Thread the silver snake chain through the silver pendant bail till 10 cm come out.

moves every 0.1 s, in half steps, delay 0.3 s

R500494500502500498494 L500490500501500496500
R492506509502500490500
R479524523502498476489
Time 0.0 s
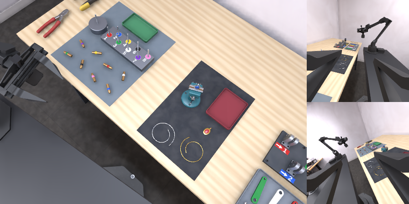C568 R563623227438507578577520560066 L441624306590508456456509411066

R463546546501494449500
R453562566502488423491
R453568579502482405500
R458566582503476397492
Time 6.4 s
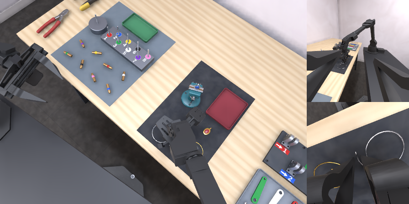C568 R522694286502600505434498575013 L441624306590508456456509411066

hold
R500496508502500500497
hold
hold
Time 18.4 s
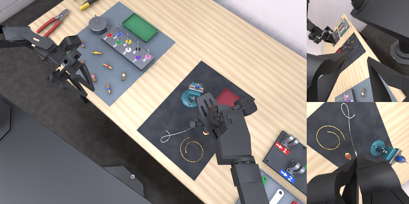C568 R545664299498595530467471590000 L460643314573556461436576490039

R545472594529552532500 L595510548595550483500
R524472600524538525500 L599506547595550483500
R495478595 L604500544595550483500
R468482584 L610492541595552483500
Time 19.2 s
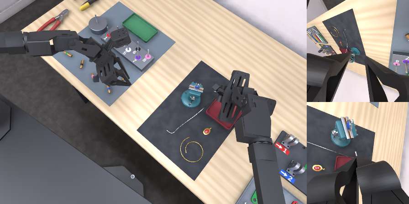C568 R557661324497584553529450581000 L488652328568573492472536589029

L635474505593552481500
R494478509 L638476493589550480500
L630484488579544478500
L619490484567534480500
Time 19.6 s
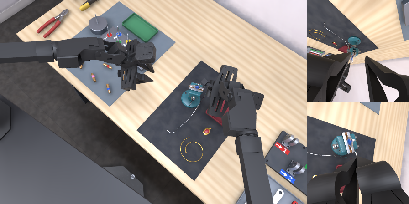C568 R550662327496584553529450582000 L507652332574567507503487599029

L600494486550524481500
L581494491534516484500
L558488497519510485500
L538482501510506488500
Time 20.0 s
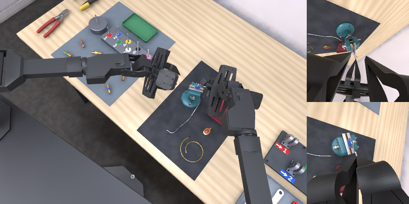C568 R550662327496584553529450582000 L526655330581556515523446581029

L524474504
hold
L510470502
hold
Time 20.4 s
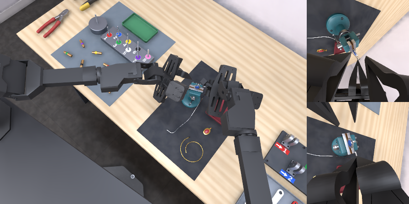C568 R550662327496584553529450582000 L534658329584551516525436573029

hold
hold
hold
hold
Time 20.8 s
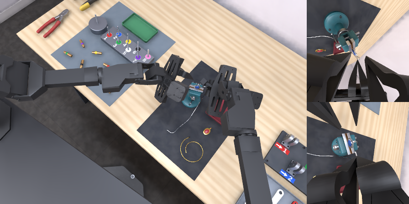C568 R550662327496584553529450582000 L535658329585551516525436573029

hold
hold
hold
hold
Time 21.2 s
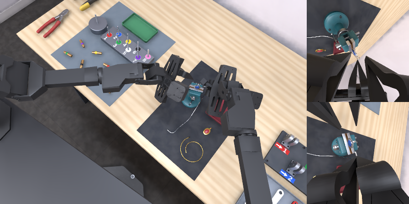C568 R550662327496584553529450582000 L535658329585551516525436573029

hold
hold
hold
hold
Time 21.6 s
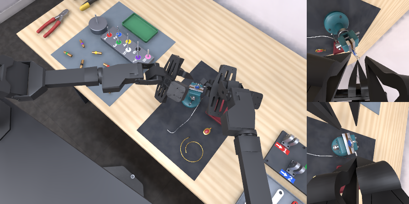C568 R550662327496584553529450582000 L535658329585551516525436573029

hold
hold
hold
hold
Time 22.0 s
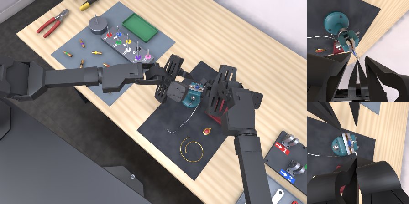C568 R550662327496584554529450582000 L535658329585550516525436573029

hold
hold
hold
hold
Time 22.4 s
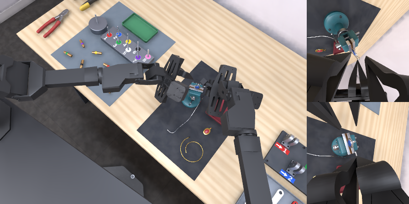C568 R550662327496584554529450582000 L535658329585550516525436573029

hold
hold
hold
hold
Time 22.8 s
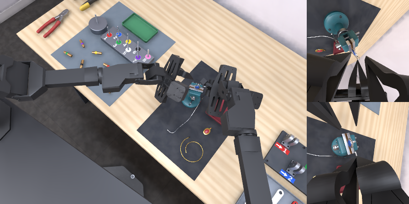C568 R550662327496584554529450582000 L535658329585550516525436573029

hold
hold
hold
hold
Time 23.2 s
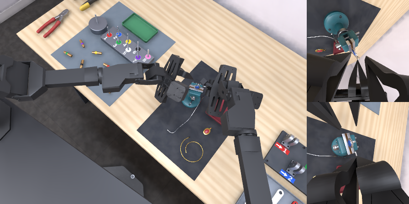C568 R550662327496584554529450582000 L535658329585550516525436573029

hold
hold
hold
hold
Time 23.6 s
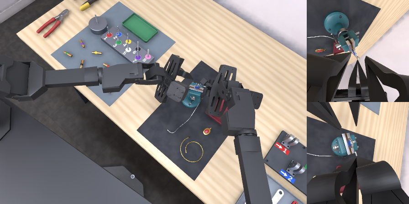C568 R550662327496584554528450582000 L535658329585550516525436573029

hold
hold
hold
hold
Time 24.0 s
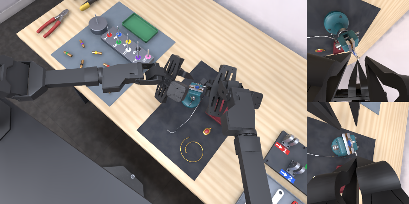C568 R550662327496584554528450582000 L535658329585550516525436573029

hold
hold
hold
hold
